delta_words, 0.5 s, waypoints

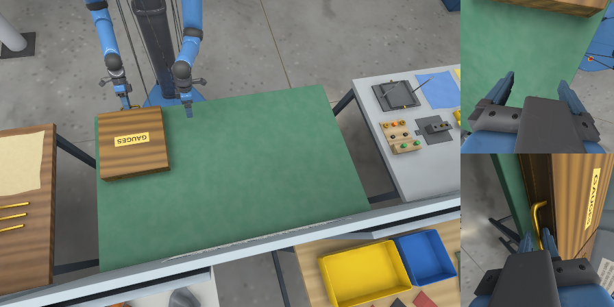R -453 1119 643, 13 75 -65, 16 -66 -73, 24. L -132 1032 606, 4 98 -20, -20 20 96, 92. Base. Camera 1166, 7 94 34, 100 -7 0

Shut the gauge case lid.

R left 5 up 23 away 20 tipright 1 L right 0
